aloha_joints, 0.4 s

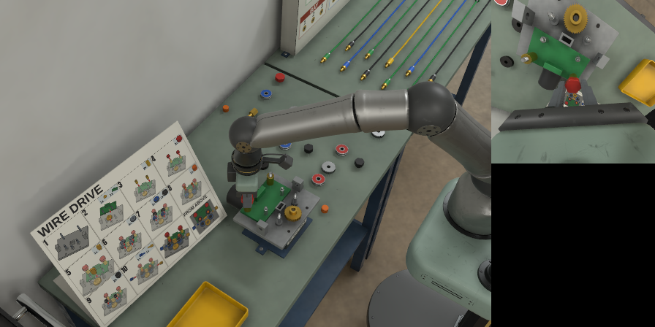R joints -55 37 -27 84 18 64 171, 505 348 147, 0 0 -100, -56 83 0, 30. Torso joints 482. Base. Camera 43 991 1249, 37 -51 -78, -82 -58 -1
[-0.956, 0.642, -0.474, 1.462, 0.310, 1.112, 2.977, 0.27, 0.482, 0.000, 0.000, 0.000]

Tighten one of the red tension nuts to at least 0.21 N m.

[-0.956, 0.642, -0.474, 1.463, 0.310, 1.109, 2.976, 0.41, 0.482, 0.000, 0.000, 0.000]
